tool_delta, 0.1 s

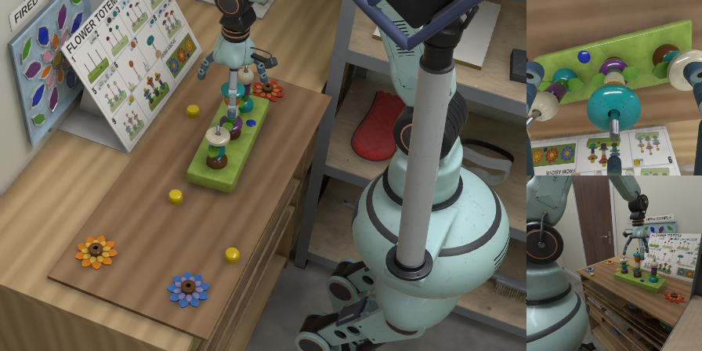R 22 1184 1321, 1 100 -1, -87 0 -50, 142, tips 0 -81 147, 70 40 147, -70 41 147. Base. Camera 1378, 6 74 67, 100 -8 0

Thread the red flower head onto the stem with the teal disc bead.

R500500497t500499500i501500500m499501500 B500500500
